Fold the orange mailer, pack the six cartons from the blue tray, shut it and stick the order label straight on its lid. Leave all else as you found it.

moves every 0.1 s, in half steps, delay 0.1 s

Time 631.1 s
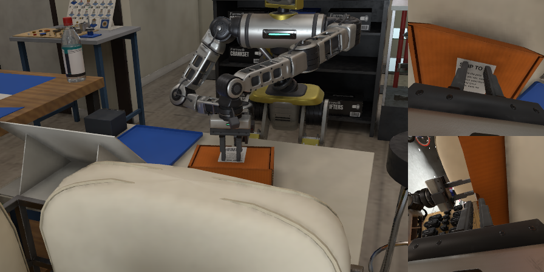C522 R520639576480510403502599510013e474630673 L514639544500600498401500517032e572576586

hold
L500510498500500500500
R496500503 L500492498492500501500
R495498509 L500472500482500503500
R498496513 L517456503481500505500
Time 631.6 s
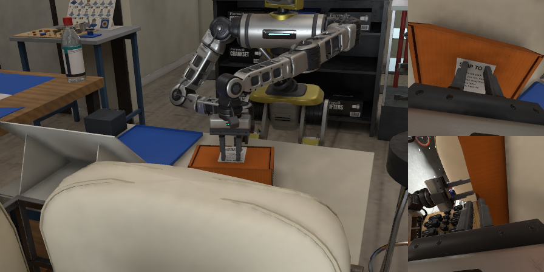C522 R520639576480511403503599510013e474630674 L513638544499600496401500517032e575575584

R499494516 L534452510485500507500
R497496515 L547456512489500508538
R496494521e489492508 L564456519492500510500
R495490527 L586456525496500511500e618458465
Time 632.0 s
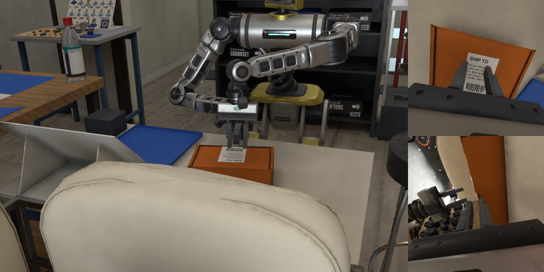C522 R519638579480511403502599510013e473629676 L520629545495598483402498517047e592567574

R495486529 L598456527498502511500
R495486531 L603456529498502511500
R497486527 L603456529498500511500
R498488521500500500540 L601458529498500511500
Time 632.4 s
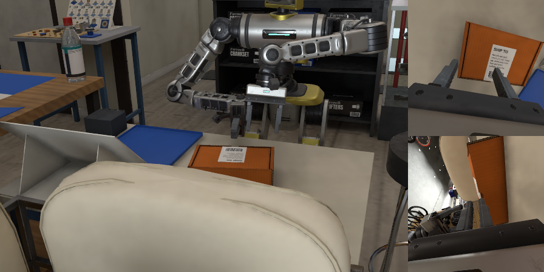C522 R518635585480511403503599510013e470627680 L539619551486597479402490518070e619559568

R497492517500502500540 L584464526499500508500
R497494515500502502540 L562472517499500506500
R497494509500500500517 L538484509
hold
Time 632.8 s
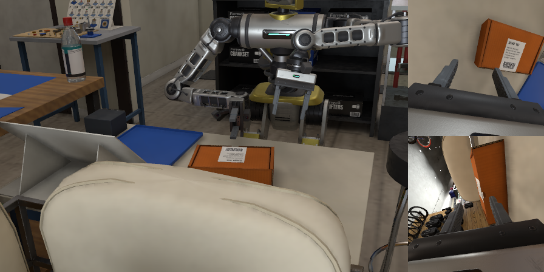C522 R517633589479511403502599511062e468626682 L557611557479595477403483519070e641556572

R500500500 L502500502
L500500500
hold
hold
hold
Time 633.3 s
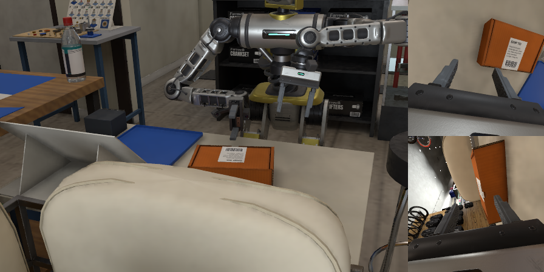C522 R517632590480511403503599510070e468626683 L559610557479595478403483519070e643556572

hold
hold
R500500502
hold
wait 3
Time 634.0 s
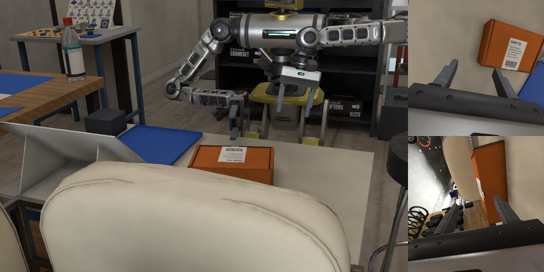C522 R517632590480511403503599510070e468626683 L559610557479595478403483519070e643556572

hold
hold
hold
hold
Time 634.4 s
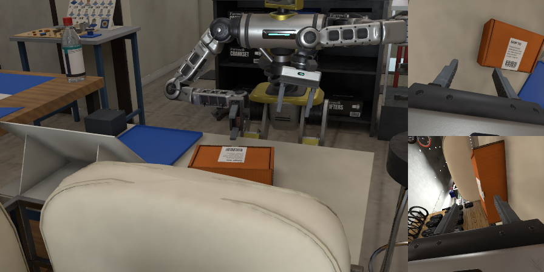C522 R517632590480511403503599510070e468626683 L559610557479595478403483519070e643556572

hold
hold
hold
hold
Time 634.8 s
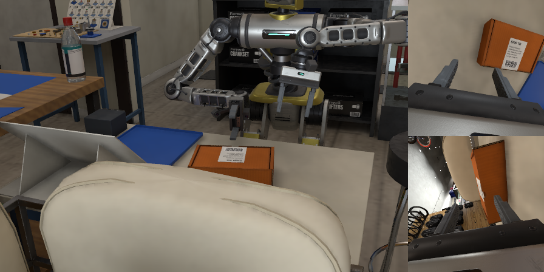C522 R517632590480511403503599510070e468626683 L559610557479595478403483519070e643556572

done
